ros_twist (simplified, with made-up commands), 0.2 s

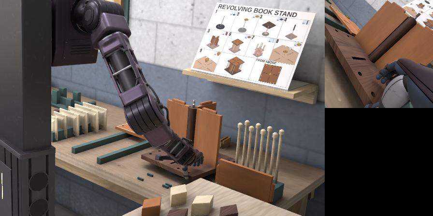R 390 -228 55, 36 19 -91, 76 50 40, 51, tips 12 7 104, 18 71 105, 3 71 105, -11 71 102, -23 73 92. Base. Camera -686 -1316 696, 63 73 -27, 77 -64 6

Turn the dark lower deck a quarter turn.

twist: {linear: {x: 0.034, y: -0.032, z: 0.002}, angular: {x: 0.09, y: 0.07, z: -0.01}}
gripper: {position: 0.049}
thumb: {thumb_x: 0.004, thumb_y: 0.006, thumb_z: 0.001}
index: {index_x: 0.000, index_y: 0.000, index_z: 0.000}
middle: {middle_x: 0.000, middle_y: 0.000, middle_z: 0.000}
ring: {ring_x: 0.000, ring_y: 0.000, ring_z: 0.000}
little: {little_x: 0.000, little_y: 0.000, little_z: 0.000}
cmd_vel: {linear: {x: 0.000, y: 0.000}, angular: {z: 0.00}}
